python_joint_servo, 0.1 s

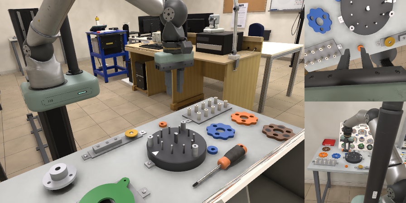R joints -26 43 2 76 -2 61 42, 592 285 157, 0 0 -100, -24 -97 0, 26. Torso joints 571. Base. Camera 1055 -118 389, -76 51 -40, 58 81 -6
arm.servo_j([-0.459, 0.757, 0.032, 1.321, -0.028, 1.066, 0.733])
arm.gripper.move(0.026)
torso.move(0.571)
base.move(0.000, 0.000, 0.000)

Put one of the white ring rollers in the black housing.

arm.servo_j([-0.565, 0.864, -0.024, 1.197, 0.019, 1.082, 1.025])
arm.gripper.move(0.024)
